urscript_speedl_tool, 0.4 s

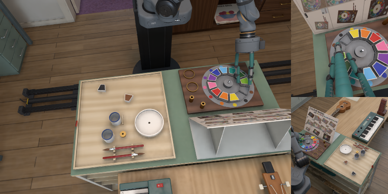R 432 826 550, 7 74 -67, -83 -32 -45, 54. Base. Camera 880, -6 87 50, 100 7 0

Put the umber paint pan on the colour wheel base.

speedl(in_tool([0.016, 0.060, -0.050, 0.05, -0.27, 0.03]), a=5)
rq_move(148)
set_base([0.000, 0.000, 0.000])
